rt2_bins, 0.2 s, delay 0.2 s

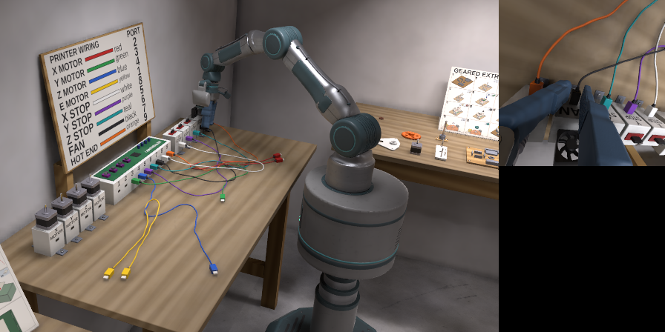R 655 -247 896, 0 19 -98, -3 98 19, 19. Base. Camera -139 1629 1701, 27 -86 -43, -94 -34 7

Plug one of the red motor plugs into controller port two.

0 107 116 133 128 128 106 189 128 128 128
